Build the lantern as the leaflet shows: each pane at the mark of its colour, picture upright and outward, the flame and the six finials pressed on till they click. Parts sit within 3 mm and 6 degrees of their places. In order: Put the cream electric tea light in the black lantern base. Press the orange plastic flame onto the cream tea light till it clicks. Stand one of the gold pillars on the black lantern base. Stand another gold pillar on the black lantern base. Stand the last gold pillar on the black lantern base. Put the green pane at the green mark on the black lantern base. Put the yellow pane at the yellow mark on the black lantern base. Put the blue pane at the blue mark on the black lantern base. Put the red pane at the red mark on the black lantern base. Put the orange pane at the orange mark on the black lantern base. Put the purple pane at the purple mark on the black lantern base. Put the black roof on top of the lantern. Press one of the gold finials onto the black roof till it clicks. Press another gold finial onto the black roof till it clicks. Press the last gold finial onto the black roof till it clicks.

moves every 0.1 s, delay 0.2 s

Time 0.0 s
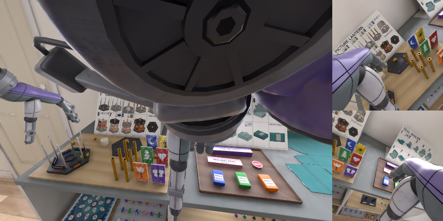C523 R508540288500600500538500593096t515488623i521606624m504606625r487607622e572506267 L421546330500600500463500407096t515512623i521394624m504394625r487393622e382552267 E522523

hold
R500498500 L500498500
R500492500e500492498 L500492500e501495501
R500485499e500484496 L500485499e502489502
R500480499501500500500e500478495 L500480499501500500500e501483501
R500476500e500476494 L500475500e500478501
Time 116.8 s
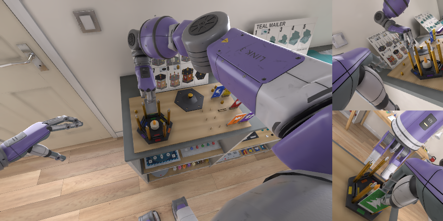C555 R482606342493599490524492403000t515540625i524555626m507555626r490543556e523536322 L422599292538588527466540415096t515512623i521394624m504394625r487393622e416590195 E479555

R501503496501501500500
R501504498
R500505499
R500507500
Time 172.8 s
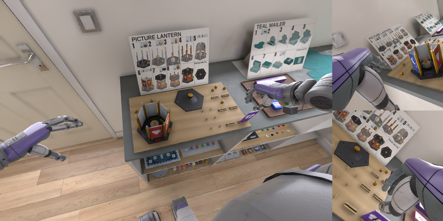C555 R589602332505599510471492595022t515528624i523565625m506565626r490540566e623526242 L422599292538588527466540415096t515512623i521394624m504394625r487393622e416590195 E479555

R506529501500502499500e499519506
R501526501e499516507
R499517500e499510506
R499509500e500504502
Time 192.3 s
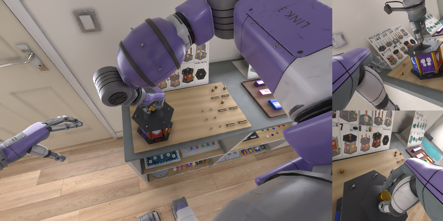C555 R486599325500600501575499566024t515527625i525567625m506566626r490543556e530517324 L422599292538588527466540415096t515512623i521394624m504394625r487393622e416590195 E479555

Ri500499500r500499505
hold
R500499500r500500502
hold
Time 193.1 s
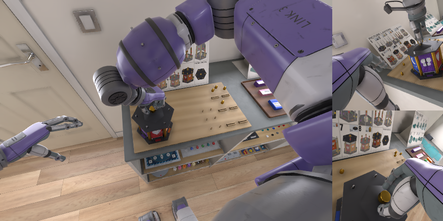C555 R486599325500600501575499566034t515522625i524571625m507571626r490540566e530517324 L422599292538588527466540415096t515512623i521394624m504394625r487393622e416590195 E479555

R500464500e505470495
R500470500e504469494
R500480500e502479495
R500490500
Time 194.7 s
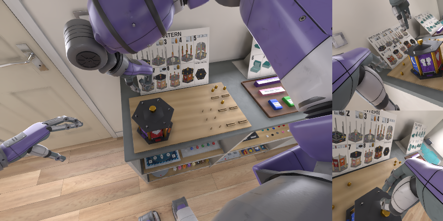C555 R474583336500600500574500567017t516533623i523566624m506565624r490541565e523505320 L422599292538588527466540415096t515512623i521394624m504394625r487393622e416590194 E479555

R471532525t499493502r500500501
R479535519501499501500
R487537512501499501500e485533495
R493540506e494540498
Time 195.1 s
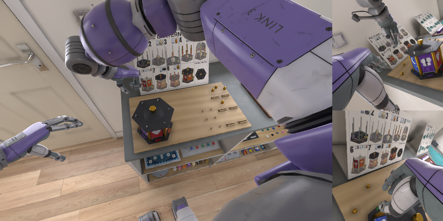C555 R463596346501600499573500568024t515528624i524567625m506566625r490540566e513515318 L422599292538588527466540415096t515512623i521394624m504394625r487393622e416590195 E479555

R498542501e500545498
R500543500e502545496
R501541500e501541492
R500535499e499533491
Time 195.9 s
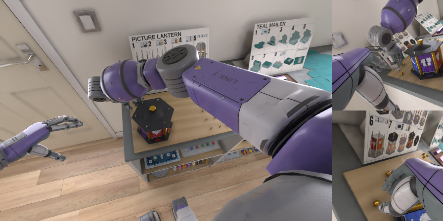C555 R461627348500600499573500568025t515527625i524567625m506567625r490540566e508548313 L422599292538588527466540415096t515512623i521394624m504394625r487393622e416590195 E479555

hold
hold
hold
R500508500
R500514499e499514492
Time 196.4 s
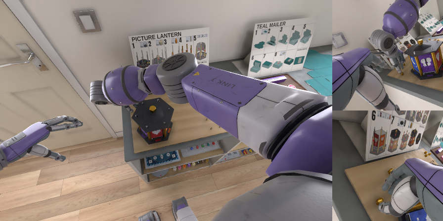C555 R460630348500600500573500568025t515527625i524567625m506567625r490540566e508551312 L422599292538588527466540415096t515512623i521394624m504394625r487393622e416590195 E479555

R500514499e500516492
R501510500e499511494
R500506500
hold
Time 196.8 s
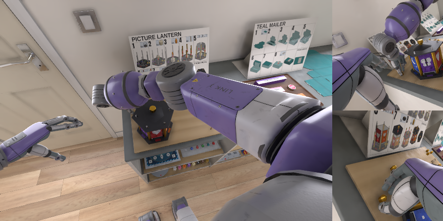C555 R461635348500600500573500568025t515527625i524567625m506567625r490540566e507557309 L422599292538588527466540415096t515512623i521394624m504394625r487393622e416590195 E479555

hold
hold
Rt500505500i500497500m500497500
Rt500507500i500495500m500495500
Ri500495500m500495500
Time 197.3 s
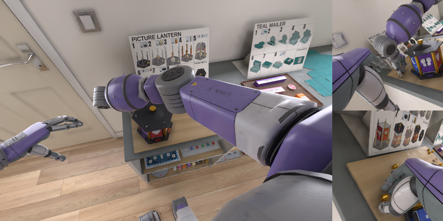C555 R460636348500600500573500569024t515527625i524567625m506566625r490540566e507557308 L422599292538588527466540415096t515512623i521394624m504394625r487393622e416590195 E479555

Rt500506500i500495500m500495500
Rt500505500i500495500m500495500
Rt500505500i500494500m500495500
Rt500500499i500496500m500497500
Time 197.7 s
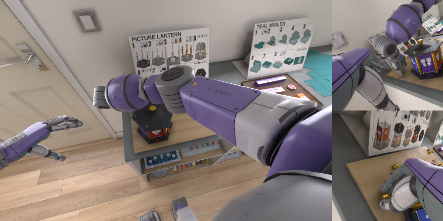C555 R460636348500600500573500568011t515535625i524561626m506560625r490540566e507557308 L422599292538588527466540415096t515512623i521394624m504394625r487393622e416590195 E479555

Rt501507498i499497499m500498499r500500499
Rt501514495i499496498m500495497r500500497
Rt502518494i498494497m499494496
Rr500500497
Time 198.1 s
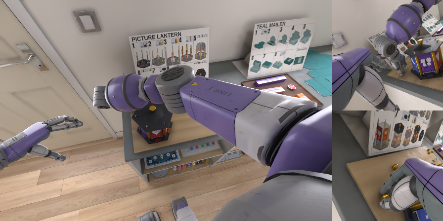C555 R460636348500600500573500568008t515535625i524558626m506558626r490540566e507557308 L422599292538588527466540415096t515512623i521394624m504394625r487393622e416590195 E479555

R500499500i498492497m499492497r500500497
R500493500
R500484500i499491497r500500497e508498506
R500470500
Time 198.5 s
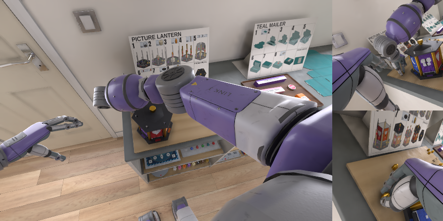C555 R460636348500600500573500568005t515538624i523558625m505558625r490541561e508556309 L422599292538588527466540415096t515512623i521394624m504394625r487393622e416590195 E479555

R500460500t500515495r500501497
R500451501
R501450499
R503454495r500501498e510473513
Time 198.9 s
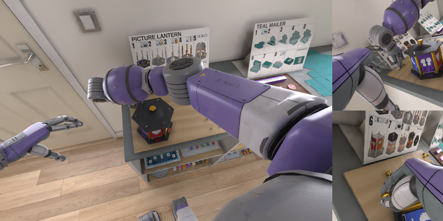C555 R460621348500600500573500569005t515538624i524557625m505557625r490541558e513549315 L422599292538588527466541415096t515512623i521394624m504394625r487393622e416590195 E479555

R506458489e511468513
R513470476501500499500e513466512
R519481465e514466510
R523488458501500499500e511468506
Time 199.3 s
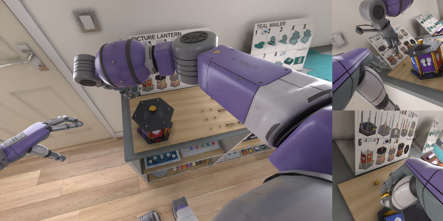C555 R462603345499600500573500569004t515538624i524557625m505558625r490542556e516540319 L422599292538588527466540415096t515512623i521394624m504394625r487393622e416590195 E479555

R524491455501500499500e506468503
R524493454501500499500e500466500
R525494456e498473499
R522493461500500498500e497481497
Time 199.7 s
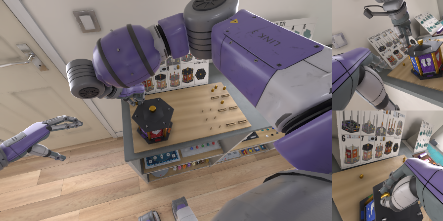C555 R472596326500600504572497569004t515538624i524557625m505558625r490542556e521522322 L421599292538588527466540415096t515512623i521394624m504394625r487393622e416590195 E479555

R517496468e493484496
R510505481500501499500e492492496
R505514491
R501515497
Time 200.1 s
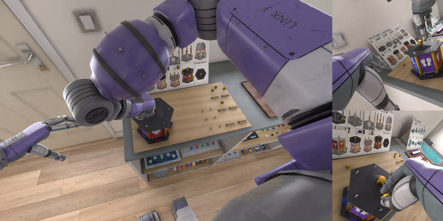C555 R481594310501600506572495569004t515538624i524557625m505558625r490542556e519515321 L422599292538588527466540415096t515512623i521394624m504394625r487393622e416590195 E479555

R500513499
R500507500
hold
hold
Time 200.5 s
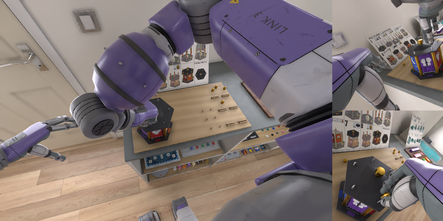C555 R481600309501600506572495569004t515538624i524557625m505558625r490542556e518518321 L422599292538588527466540415096t515512623i521394624m504394625r487393622e416590195 E479555

hold
R499503499499500499500
R498505499498500498500
R498505500498500498500
R499505500498500498500
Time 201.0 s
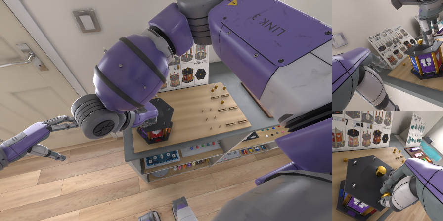C555 R481601309502600504572495569004t515538624i524557625m505558625r490542556e517519321 L422599292538588527466540415096t515512623i521394624m504394625r487393622e416590195 E479555

R500507500499500499500
R500508500
R500506500
R500505500
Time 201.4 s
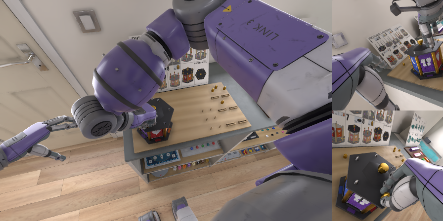C555 R481604309505600502572495569004t515538624i524557625m505558625r490542556e516521320 L422599292538588527466540415096t515512623i521394624m504394625r487393622e416590195 E479555

hold
hold
Rt500511496i498494498m500494497r500501500
R501501500t500504499i499498499m500498499r500501500
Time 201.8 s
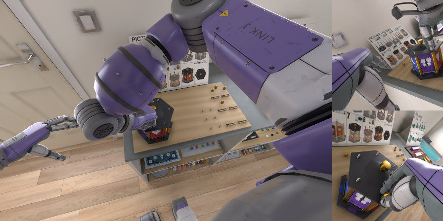C555 R481605309504600502572495569005t515538624i524558625m505557625r490543556e516522320 L422599292538588527466540415096t515512623i521394624m504394625r487393622e416590195 E479555

Rt500499500i500501500m500501500r500499500
Rt500499500i500501500r500499500
Rt500498500i500502500m500502500
Rt500497500i500502500m500503500
Rt500493500i500506500m500506500r500500502
Rt500489500i500508500m500508500r500499505
Rt500488500i500505500m501505500r500499505
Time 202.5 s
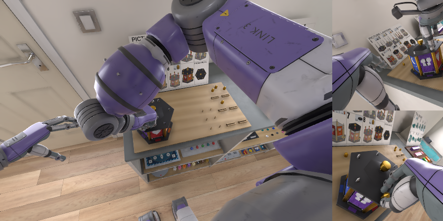C555 R481605309504600502572495569011t515535624i524562625m505562625r490542556e516522320 L422599292538588527466540415096t515512623i521394624m504394625r487393622e416590195 E479555

R500500500t500492500r500499506
Rt500499500r500499505
hold
R500499500r500500502
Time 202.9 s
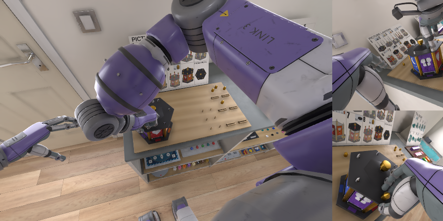C555 R481605309505600502572495569027t515524624i524567625m506567625r490540564e516522320 L422599292538588527466540415096t515512623i521394624m504394625r487393622e416590195 E479555

Rt500501500r500500501
R500497500r500500501
R500489500
R501480500
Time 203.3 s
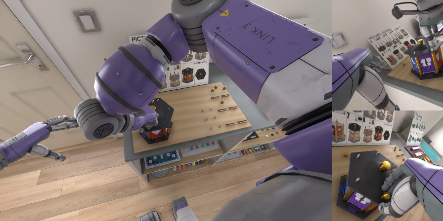C555 R481605309505600502572495569026t515526624i524567625m506567625r490540566e516522320 L422599292538588527466540415096t515512623i521394624m504394625r487393622e416590195 E479555

R504473502
R510472506
R521486512
R532504518
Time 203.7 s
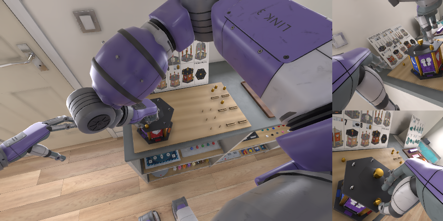C555 R483594310504600503572495569026t515526624i524567625m506567625r490540566e521514321 L422599292538588527466541415096t515512623i521394624m504394625r487393622e416590195 E479555

R539513523499500501500
R543515525
R543516524
R544516524
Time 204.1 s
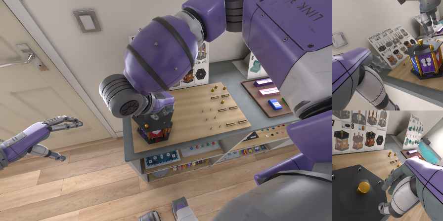C555 R499598319503600502572497569026t515526624i524567625m506567625r490540566e538514325 L422599292538588527466541415096t515512623i521394624m504394625r487393622e416590195 E479555

R544516525500500501500e544500498
R544516525e548506495
R543516525e555520491
R543516525e558526486
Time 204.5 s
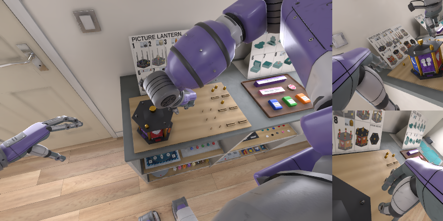C555 R519605330502600501572498569026t515526624i524567625m506567625r490540566e559516324 L422599292538588527466540415096t515512623i521394624m504394625r487393622e416590195 E479555

R545517525500500500500e553524481
R544516525500500501500e548519478
R543516525e542517477
R544517525e535514477
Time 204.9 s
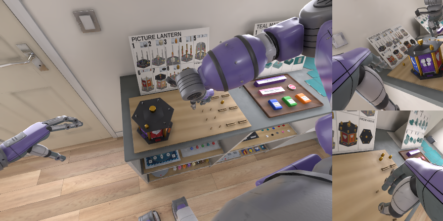C555 R535611340502600500572498569026t515526624i524567625m506567625r490540566e577524319 L421599292538588527466541415096t515512623i521394624m504394625r487393622e416590195 E479555

R544515525
R544516526500501501500
R544518525
R542515525e516506486
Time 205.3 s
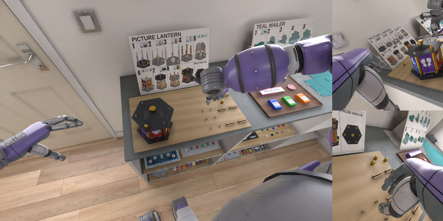C555 R557620353501600500573500569026t515526624i524567625m506567625r490540566e595530308 L421599292538588527466540415096t515512623i521394624m504394625r487393622e416590195 E479555

R537513521501500501500e512507489
R529511517
R517508511
R508507505500500500500
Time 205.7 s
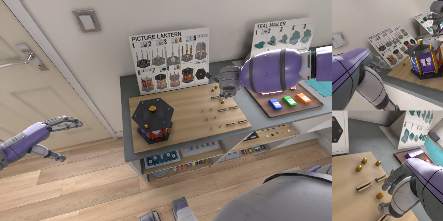C555 R574625362500600500573500569026t515526624i524567625m506567625r490540566e600532303 L422599292538588527466540415096t515512623i521394624m504394625r487393622e416590194 E479555

R502509501
R500511500
R500508500
hold
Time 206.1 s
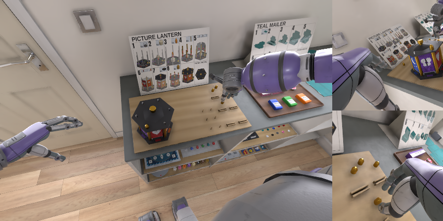C555 R576629363500600500573500569026t515526624i524567625m506567625r490540566e599533303 L422599292538588527466540415096t515512623i521394624m504394625r487393622e416590195 E479555

R499500500
hold
hold
hold
